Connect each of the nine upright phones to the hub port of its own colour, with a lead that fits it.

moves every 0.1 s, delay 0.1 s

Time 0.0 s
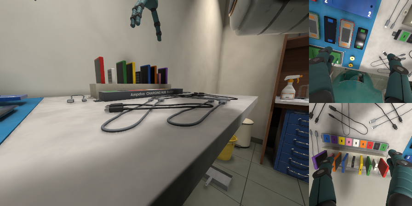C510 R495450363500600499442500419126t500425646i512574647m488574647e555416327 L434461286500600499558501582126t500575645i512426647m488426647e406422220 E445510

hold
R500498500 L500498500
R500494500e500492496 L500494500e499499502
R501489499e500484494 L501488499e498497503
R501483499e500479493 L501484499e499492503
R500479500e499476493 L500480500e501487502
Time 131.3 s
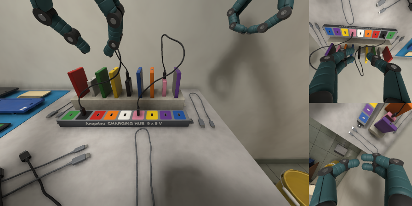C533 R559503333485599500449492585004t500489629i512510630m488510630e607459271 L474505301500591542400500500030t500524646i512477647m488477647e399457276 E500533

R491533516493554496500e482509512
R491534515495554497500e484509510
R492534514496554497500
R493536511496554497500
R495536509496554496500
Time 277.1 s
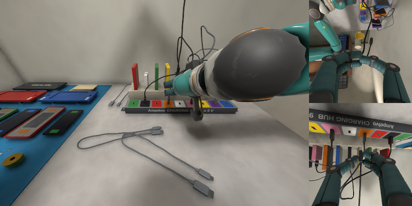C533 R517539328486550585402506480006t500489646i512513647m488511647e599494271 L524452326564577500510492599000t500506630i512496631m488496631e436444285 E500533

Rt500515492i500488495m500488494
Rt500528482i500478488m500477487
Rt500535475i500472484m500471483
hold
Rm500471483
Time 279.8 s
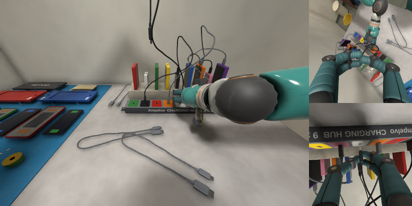C533 R525549334487546588401496488001t500492645i512511646m488510647e603501266 L500479327558582499431548446000t500506630i512496631m488496631e412450281 E500533

L497504500494492500500
L499502500498498500500
hold
hold
hold
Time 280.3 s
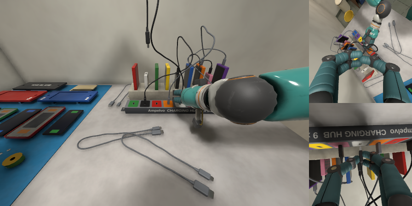C533 R525549334487546588401496488001t500492645i512511646m488510647e603501265 L499480327558582499437544436000t500506630i512496631m488496631e410450280 E500533

hold
hold
R499501500
R499503500500500499500
R499505500
R500506500
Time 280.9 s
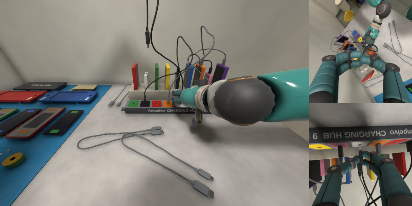C533 R525550334487546588401497487001t500492645i512511646m488510647e602501266 L499480327558582499437544436000t500506630i512496631m488496631e410450280 E500533

R500506500t500532478i500472485
R500505500
R500504500
hold
hold
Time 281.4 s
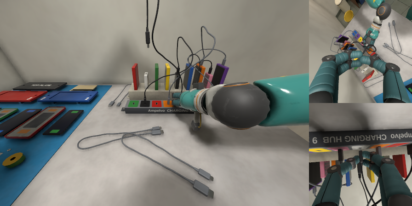C533 R525552335487546588401497487001t500492645i512511646m488510647e602503265 L499480327558582499437544436000t500506630i512496631m488496631e410450280 E500533

hold
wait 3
R501506500
R501510500
R501513500
R501515500
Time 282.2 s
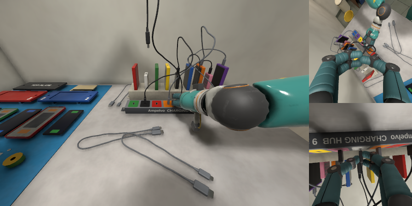C533 R525553335487546588401496487001t500492645i512511646m488510647e602503265 L499480327558582499437544436000t500506630i512496631m488496631e410451280 E500533

R501512500
R501510500t500533477m500471484
R501505500e499498503
R501501500
R500500500
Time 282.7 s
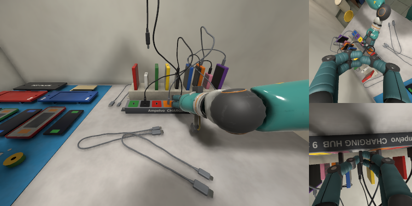C533 R525554335487545588401496487001t500492644i512511646m488510647e601504265 L499481327558582499437544436000t500506630i512496631m488496631e410451281 E500533

hold
hold
hold
hold
Rt500526483i500479489m500477488
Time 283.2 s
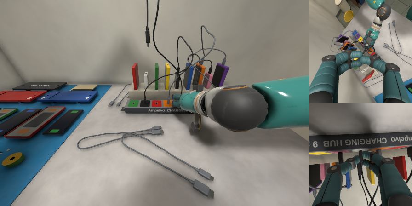C533 R525553334487546588401497487001t500492644i512511646m488510647e601503265 L499480327558582499437544436000t500506630i512496631m488496631e410450280 E500533

Rt500510496i500492497m500492497
Rt500499500i500501500m500501500
Rt500498500i500502500m500502500
Rt500497500i500503500m500503500
Rt500497500i500504500m500503500
Rt500493500i500506500m500506500
Ri500503500
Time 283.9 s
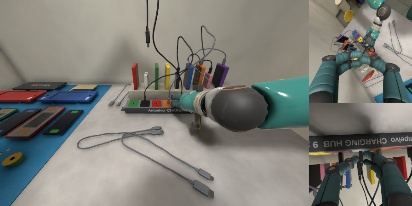C533 R525554334487546588401497487011t500487645i512515646m488514647e601503265 L499480327558582499437544436000t500506630i512496631m488496631e410450280 E500533

Rm500503499
hold
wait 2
R501499499
R501495493
R501489486
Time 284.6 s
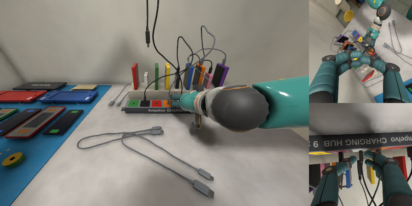C533 R525553334487546588401497488019t500482645i512518646m488518646e602503265 L499480327558582499437544436000t500506630i512496631m488496631e410450280 E500533

R500479476
R498469470
R491460471499501501500e501487506
R485454475498502502500e491485513
R479450482495504505500e482485519
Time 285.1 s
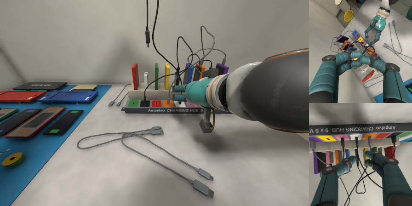C533 R523538321487547587401495488019t500482645i512518646m488518646e605499265 L499480327558582499437544436000t500506630i512496631m488496631e410450280 E500533

R476450487492506508500e475486522
R474450490490508509500e467485524
R474449492490510510500e462484525
R473448494489510511500e458480524
R474450495489510510500e460466523
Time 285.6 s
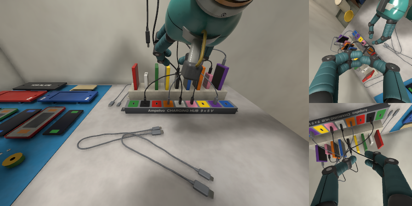C533 R510511314491559581402479504019t500482645i512518646m488518646e591490277 L499480327558582499437544436000t500506630i512496631m488496631e410450280 E500533

R477450498490511509500e467448520
R481454501491510508500e476442513
R487465504493508507500e486453506
R493477505495505505500e494467502
R498489504e499483500
